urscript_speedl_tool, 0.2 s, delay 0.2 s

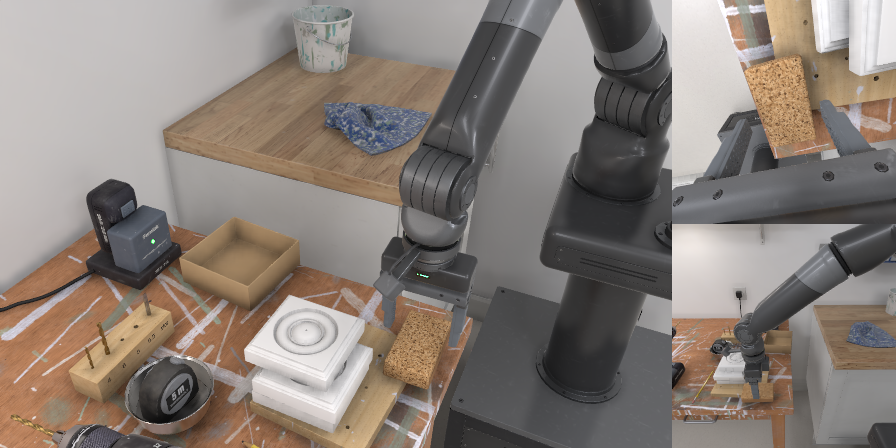R 115 574 583, 0 100 0, -92 0 40, 79. Camera 647, 0 57 82, 100 0 0

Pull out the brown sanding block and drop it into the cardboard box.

speedl(in_tool([0.001, 0.000, 0.060, 0.00, 0.00, 0.00]), a=5)
rq_move(71)
